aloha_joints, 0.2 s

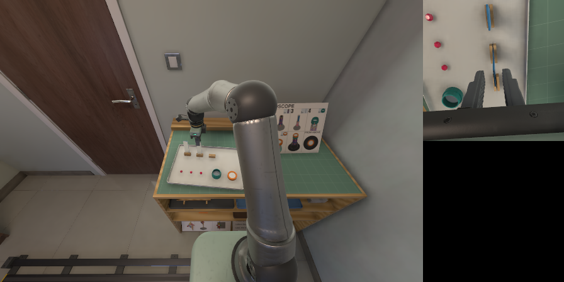R joints -14 32 12 93 -8 56 125, 545 214 133, 0 0 -100, 99 -12 0, 24. Torso joints 497. Camera 13 149 690, 69 -1 -72, -1 -100 0
[-0.250, 0.562, 0.208, 1.625, -0.132, 0.973, 2.188, 0.22, 0.497]

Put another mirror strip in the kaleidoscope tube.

[-0.250, 0.562, 0.208, 1.624, -0.132, 0.973, 2.188, 0.01, 0.497]
